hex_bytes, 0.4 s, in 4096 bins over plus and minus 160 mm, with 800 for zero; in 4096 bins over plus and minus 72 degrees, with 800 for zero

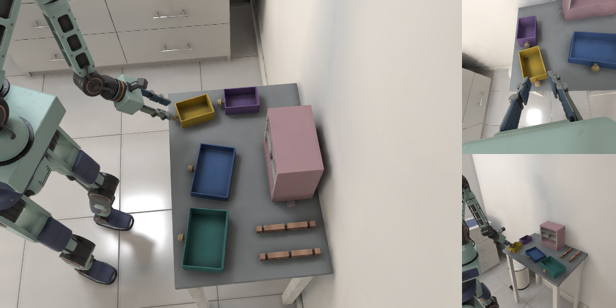R -220 1180 747, 61 77 18, 30 -1 -96, 44. Base. Camera 2073, -1 90 44, 100 1 0

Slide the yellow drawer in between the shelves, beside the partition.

69876686E8177EA7E6AE5800800800
